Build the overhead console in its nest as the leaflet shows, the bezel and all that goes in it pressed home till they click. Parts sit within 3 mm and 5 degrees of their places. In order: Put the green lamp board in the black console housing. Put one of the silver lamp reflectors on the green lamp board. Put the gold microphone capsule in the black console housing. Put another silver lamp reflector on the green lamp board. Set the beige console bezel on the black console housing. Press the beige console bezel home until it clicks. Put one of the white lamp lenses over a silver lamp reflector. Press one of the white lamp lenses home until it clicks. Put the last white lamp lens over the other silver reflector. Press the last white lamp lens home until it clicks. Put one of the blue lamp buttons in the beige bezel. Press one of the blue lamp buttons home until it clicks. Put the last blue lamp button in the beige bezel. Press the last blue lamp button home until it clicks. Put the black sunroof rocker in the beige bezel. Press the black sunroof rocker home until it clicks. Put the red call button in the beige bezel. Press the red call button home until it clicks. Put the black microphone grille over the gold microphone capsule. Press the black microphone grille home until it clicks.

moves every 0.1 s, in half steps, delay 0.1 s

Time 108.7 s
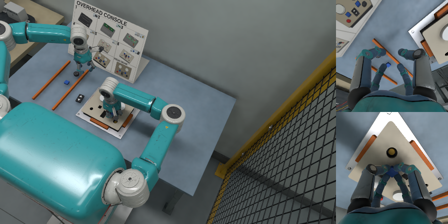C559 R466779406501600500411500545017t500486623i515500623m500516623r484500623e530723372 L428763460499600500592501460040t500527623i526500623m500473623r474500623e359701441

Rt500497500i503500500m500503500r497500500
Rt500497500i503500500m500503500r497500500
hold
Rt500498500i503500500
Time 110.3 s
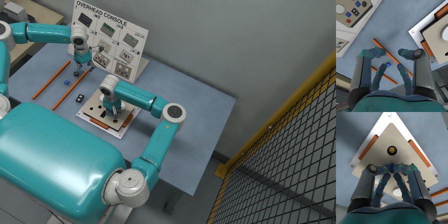C559 R466775406500600500411500545011t500488623i512500623m500513623r487500623e531721372 L428763460499600500592501460040t500527623i526500623m500473623r474500623e359701441

Rt500503498i494500497m500495497r505500498
Rt500508495i487500493m500488493r512500494
Rt500502499i497500499m500497499r502500499
Rt500501500i498500499m500498499r502500499
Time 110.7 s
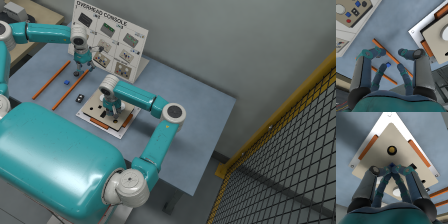C559 R466775406500600500411500545002t500492621i507500621m500507621r493500621e531721372 L428763460499600500592501460040t500527623i526500623m500473623r474500623e359701441

Rt500501500i498500499
Rm500497499r502500499
R499498498
R499504498
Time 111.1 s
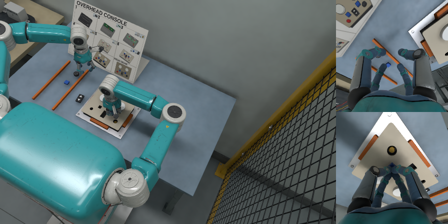C559 R466775406500600500411500545003t500492622i508500622m500508622r492500622e531721372 L428763460499600500592501460040t500527623i526500623m500473623r474500623e359701441

R497510500
R497514500
R499514498
R499514498t500505497i493500496m500493496r507500496
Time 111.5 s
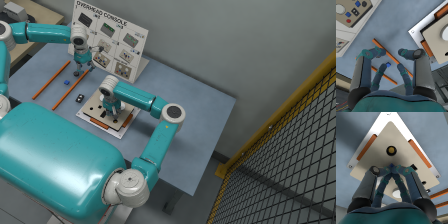C559 R466777406500600500411500545003t500492622i507500622m500508622r492500622e530722372 L428763459499600500592501460040t500527623i526500623m500473623r474500623e359701441

R499512498t500508496i487500493m500488493r512500493
Rt500510495i485500491m500486491r514500492
Rt500510494i485500490m500485490r514500491
R499508498t500510495m500485491 L496498498
